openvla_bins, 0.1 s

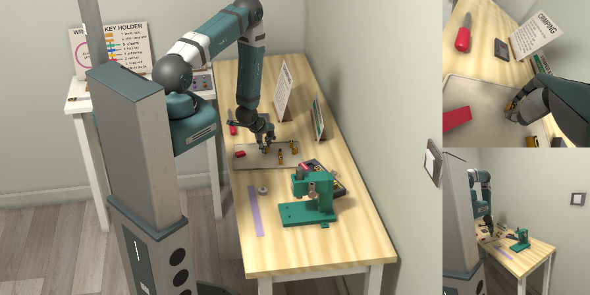R 166 -1 2158, 11 83 55, 61 -49 62, 8, tips 15 29 125, 16 62 126, 6 44 73. Base. Camera 1275, -7 -82 -57

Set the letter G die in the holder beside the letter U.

128 124 125 128 128 128 0 128 128 128 128 128 128 128 128 127 128 128 128
